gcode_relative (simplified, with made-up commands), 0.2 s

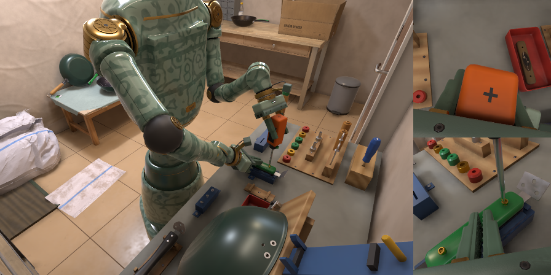R 435 48 68, 46 75 -48, 85 -52 0, 5. L 490 54 223, 60 -23 -77, -35 -94 1, 42. Base. Camera 667 -634 700, -46 66 -60, 82 57 0

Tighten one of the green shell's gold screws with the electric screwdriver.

T1 G91 G1 X0.0 Y0.0 Z0.0 A0.0 B0.0 C0.0 S7.3
T2 G91 G1 X0.0 Y0.0 Z0.0 A0.0 B0.0 C0.0 S31.8
